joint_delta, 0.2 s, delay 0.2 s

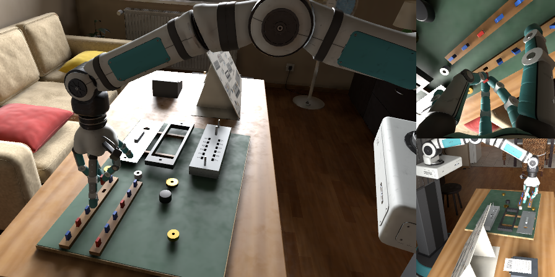R joints -11 68 50 0 62 1, 765 143 72, 0 0 -100, 98 18 0, 3, tips 0 -9 146, 99 -32 140, 6 8 147, -6 8 147, -99 -32 140. Torso joints 738. Base. Camera 300 638 591, 30 -79 -53, -92 -38 5

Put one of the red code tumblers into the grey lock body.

R529380673500448471497t500511493i493502503m492490492r507490493l507502503
